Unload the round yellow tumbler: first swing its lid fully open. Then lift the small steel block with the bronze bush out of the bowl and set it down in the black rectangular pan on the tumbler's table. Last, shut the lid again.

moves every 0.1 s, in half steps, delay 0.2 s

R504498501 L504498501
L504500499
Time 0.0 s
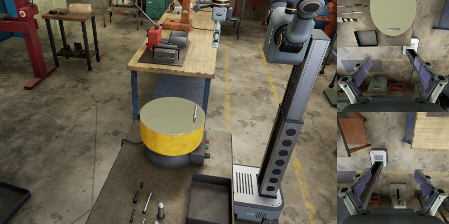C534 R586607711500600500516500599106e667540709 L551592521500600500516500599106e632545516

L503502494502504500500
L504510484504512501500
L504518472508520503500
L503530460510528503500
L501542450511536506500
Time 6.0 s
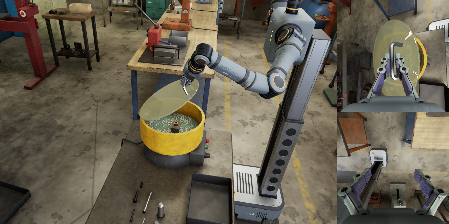C534 R586607711500600500516500599106e666540709 L522638528475580555591539485011e606630504

hold
L500492498
L511472481
L519448460502498502465
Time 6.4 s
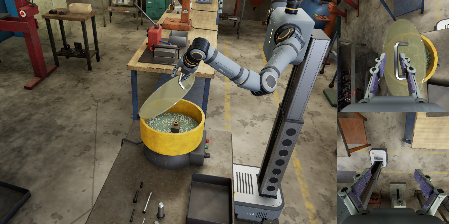C534 R586607711500600500516500599106e667540709 L517634528471578556589543486035e604629506

L526440425504496501500
L526450398506492501500
L518478377512488502500
L511510372516484502500
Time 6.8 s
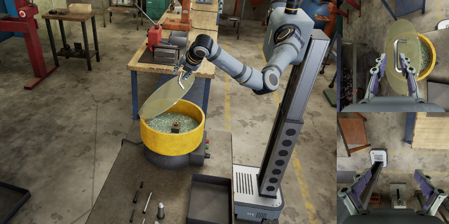C534 R585608711500600500516500599106e667540709 L519627520469577556589544488033e606623502

L504544377518478502500
L501570389520474503500
L500594407520472501500
L503610430522470501500
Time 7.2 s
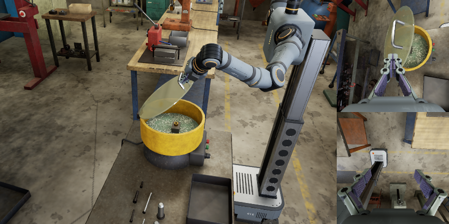C534 R586607711500600500516500599106e667540709 L520629499463571560589546501000e609619498

L503624462520468499500
L501628494518468498500
L488610531514472498500
L472582557508480497500
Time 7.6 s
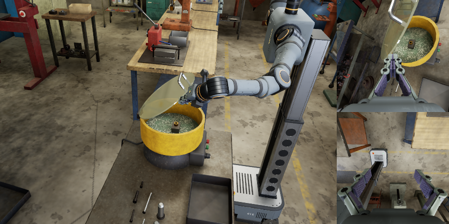C534 R586607711500600500516500599106e667540709 L520648487452562562587544522000e617623496

R503500504 L458530555504488497500
L450484540
L446448523498490498500
L445430517496480499500
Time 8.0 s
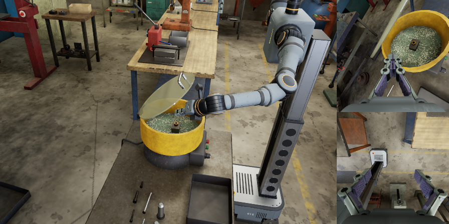C534 R586607711500600500516500599106e667540709 L515660494447560560584541534000e617628498

L433418515494470499500
L419408519494464499500
L400408523494458499500
L387416527492454499500
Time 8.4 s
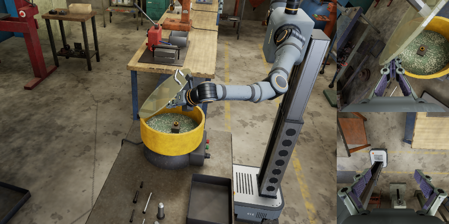C534 R586607711500600500516500599106e667540709 L504650497441562552581541543000e610628501

L381432529492456501500
L385448527494458501500
L398464525496464501500
L415476521496470501500
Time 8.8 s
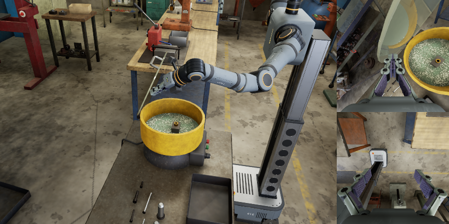C534 R586607711500600500516500599106e667540709 L486637501432565533568542560000e594626513

L433486517496478501500
L452492514496484501500
L466498512498488500500
L477500509498492500500
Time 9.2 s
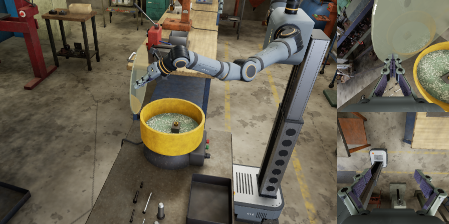C534 R586607711500600500516500599106e667540709 L471633504427566519558543570000e584619524

L487500506
L493500505
hold
hold
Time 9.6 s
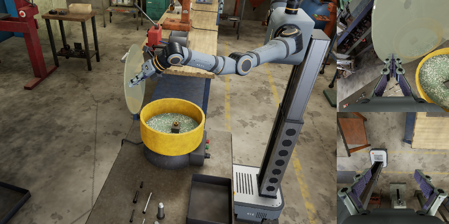C534 R586607711500600500516500599106e667540709 L467633504427567515554543572000e581616526

hold
L529498498500500502500
L561500494500496500540
L593522500504490488540
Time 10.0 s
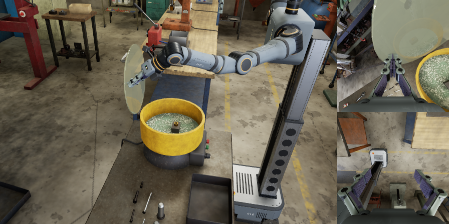C534 R586607711500600500516500599106e667540709 L467633504427567515554543572000e582617526

L609548514507482477540
L611570529510476469540
L608584539511474465540
L601590546513472465540
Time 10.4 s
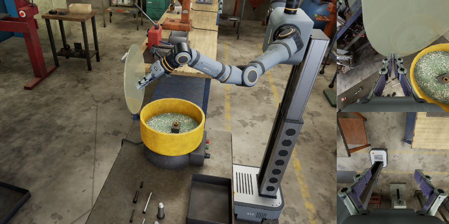C534 R586607711500600500516500599106e667540710 L481637505430571511551538577016e594632516

L596594549513472463540
L594596553513472463535
L594596553511472463500
L592598553511472463500
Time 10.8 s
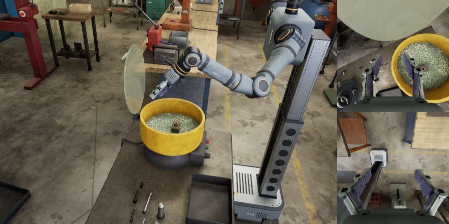C534 R586607711500600500516500599106e667540709 L497652512444583505543524587072e604640512

L590600552511472463500
L584604551511470463500
L574608550511470463500
L557604542511474465500
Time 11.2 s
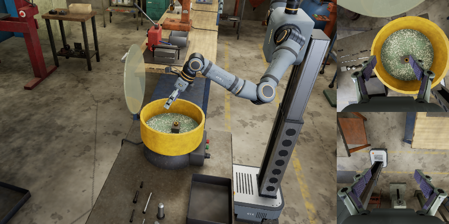C534 R586607711500600500516500599106e667540709 L512668521460592502530511595086e610647513

L540592532510478471500
L524560517507486481500
hold
hold
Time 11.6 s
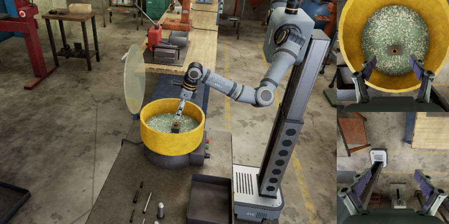C534 R586608711500600500516500599106e667540709 L520685528478597503516501599086e611653519

hold
L504498501
hold
hold
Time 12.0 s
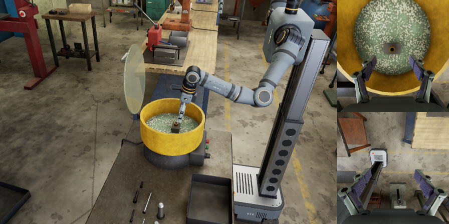C534 R586607711500600500516500599106e667540709 L521687528480598503515500599086e611654520

hold
L500500500
hold
hold
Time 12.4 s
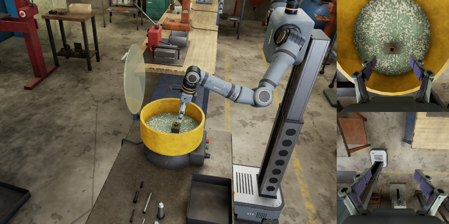C534 R586608711500600500516500599106e667540709 L521687528480598503515500599086e610654520

hold
L494526499
L488556498500502500500
L484578500
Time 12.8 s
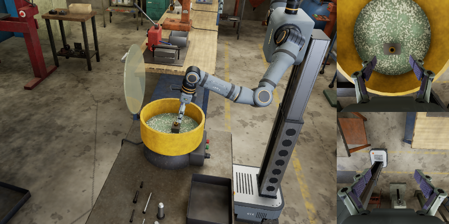C534 R586607711500600500516500599106e667540709 L520688528480598503515500599086e610654521

L484580500
L488568502
L492552503
L496530501
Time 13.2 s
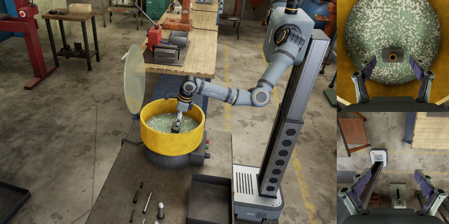C534 R586607711500600500516500599106e667540709 L517702528481598504516499599086e609657526

hold
hold
L504498499500500502460
L504498499500500500460
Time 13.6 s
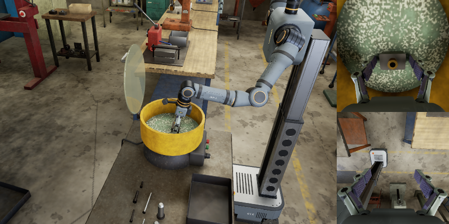C534 R586607711500600500516500599106e667540709 L516706528480598503516500599086e609658528

L502498498500500500460
L502498500
L502498500500500500460
L502498500500500500460
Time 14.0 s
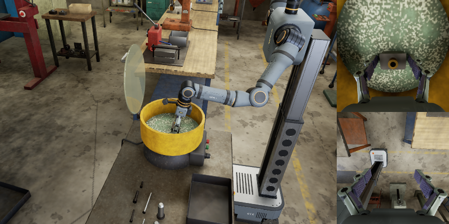C534 R586607711500600500516500599106e667540709 L517706528480598504516500599068e609658528

L502498500500500500490
L502498500500500500490
L502494500500500500490
L502470500
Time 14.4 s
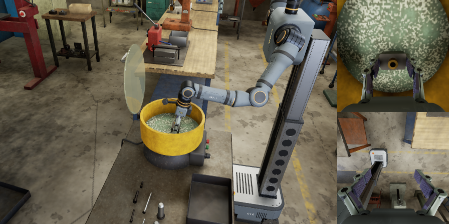C534 R586607711500600500516500599106e667540709 L517706528480598504516500599059e609658528

L502440500
L502404500
L504382501
L506370501
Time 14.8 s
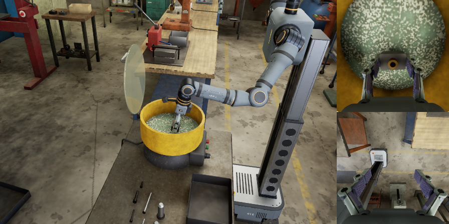C534 R585607711500600500516500599106e667540709 L516699528481598504516499599059e608656526

L504370501
L504382503
L502402502
L502434502
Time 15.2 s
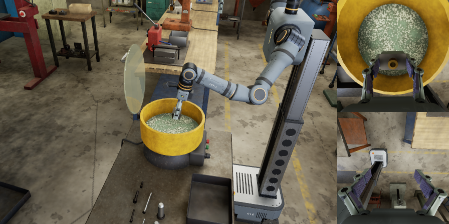C534 R586607711500600500516500599106e667540709 L517679528481598504516500599059e604651523

hold
L504484501
hold
hold
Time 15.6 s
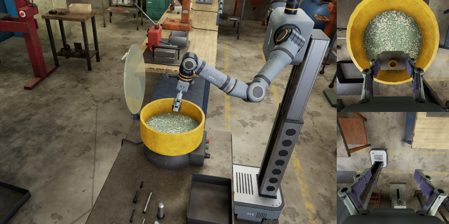C534 R586607711500600500516500599106e667540709 L516672528481598504516499599059e602649522

hold
hold
hold
L506492503
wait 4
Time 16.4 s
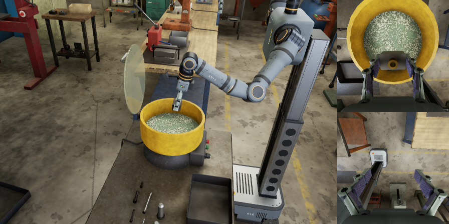C534 R586607711500600500516500599106e667540709 L517671528481598504516499599059e602648522

L518502474500498502500
L528510443500494500500
L537510406502484498500
L538502384506474497500
L533496371507466495500
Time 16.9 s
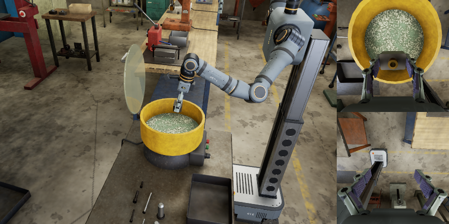C534 R585608711500600500516500599106e667540710 L519673523480598503514500599059e607646515

L528494366507462495500
L528502368505462495500
L529510373503462496500
L538522378498466498500
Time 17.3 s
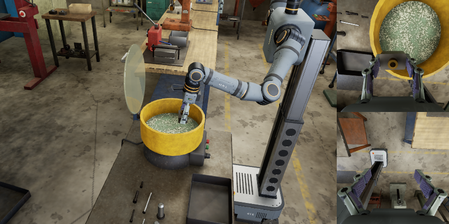C534 R586607710500600500516500599106e667540710 L523674501483598504494495600059e612637504

L546532383496468499500
L557544389494472499500
L564554396494474499500
L569562406494478501500
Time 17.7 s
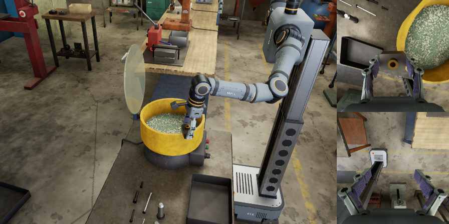C534 R585607711500600500516500599106e667540710 L529679479484599501474494596059e618631498

L572568415494480501500
L575572423494482503500
L578576430494484503500
L581582440494484503500
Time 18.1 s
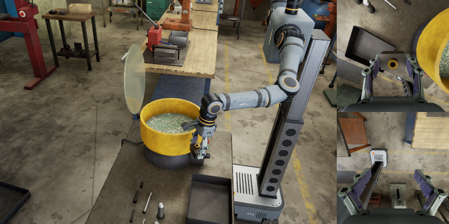C534 R586607711500600500516500599106e667540710 L540691462484599496461497592059e626626493

L577586450494486501500
L565586464496490501500
L547578478
L527552492498498500500
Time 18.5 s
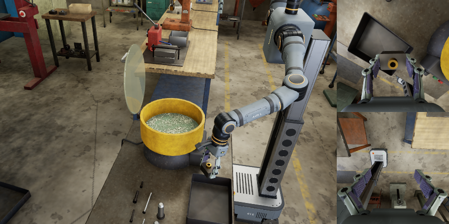C534 R586607711500600500516500599106e667540710 L552707452482598492453499588059e632626492

hold
hold
hold
L505492505
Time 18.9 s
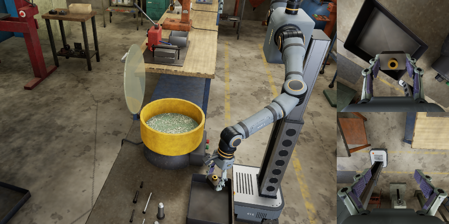C534 R586607711500600500516500599106e667540710 L556716449483598490452500588059e632631494

hold
hold
L504518501
L504546501
